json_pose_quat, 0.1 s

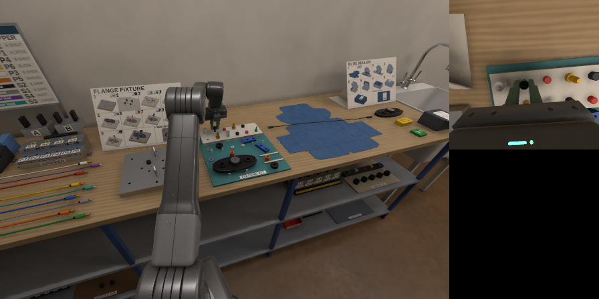R 722 -387 59, 20 -4 -98, -18 -98 0, 18. Camera -90 -40 627, 69 -34 -63, -45 -89 0
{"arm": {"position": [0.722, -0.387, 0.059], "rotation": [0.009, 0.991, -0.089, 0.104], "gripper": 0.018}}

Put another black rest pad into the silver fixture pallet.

{"arm": {"position": [0.714, -0.367, 0.086], "rotation": [0.009, 0.991, -0.089, 0.103], "gripper": 0.008}}
